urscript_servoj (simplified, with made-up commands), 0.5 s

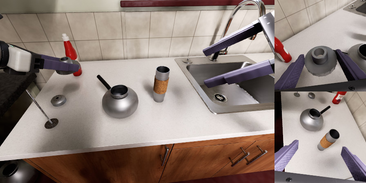R joints 41 64 7 120 -77 95 -26, 422 -268 242, 48 57 -67, 87 -41 27, 112. L joints 64 51 -41 106 -105 65 5, 602 162 192, 64 -53 -56, -65 -76 -1, 81. Torso joints 350. Base. Camera 153 -16 417, 74 -14 -66, -18 -98 0
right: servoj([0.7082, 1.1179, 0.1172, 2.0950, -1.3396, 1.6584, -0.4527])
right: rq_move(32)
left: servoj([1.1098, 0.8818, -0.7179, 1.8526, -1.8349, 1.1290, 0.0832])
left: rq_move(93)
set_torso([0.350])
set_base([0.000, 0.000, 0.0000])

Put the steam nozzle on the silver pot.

right: servoj([1.0595, 0.9145, -0.3725, 1.9217, -1.5969, 1.7495, -0.7593])
left: servoj([0.9917, 0.9490, -0.7211, 2.2113, -1.9051, 1.1053, 0.2904])
left: rq_move(113)
